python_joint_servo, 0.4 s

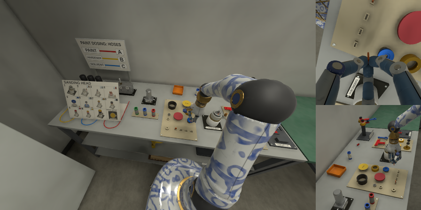R joints 12 19 10 112 -1 51 4, 465 -10 971, -2 5 -100, 100 -9 -3, 0, tips 0 -8 146, 6 4 147, -6 3 146. Torso joints 538. Base. Head 9 47. Camera 19 163 1562, 67 10 -73, 15 -99 0
arm.servo_j([0.201, 0.331, 0.173, 1.957, -0.011, 0.883, 0.061])
arm.gripper.move(0.000)
arm.move_thumb(0.000, -0.008, 0.146)
arm.move_index(0.006, 0.004, 0.147)
arm.move_middle(-0.006, 0.003, 0.146)
torso.move(0.538)
base.move(0.000, 0.000, 0.000)
head.move(0.149, 0.822)

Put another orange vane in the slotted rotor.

arm.servo_j([0.335, 0.421, 0.200, 1.725, -0.033, 1.075, -0.355])
arm.move_thumb(0.000, 0.000, 0.142)
arm.move_index(-0.003, -0.004, 0.140)
arm.move_middle(0.002, -0.002, 0.141)
head.move(0.146, 0.820)
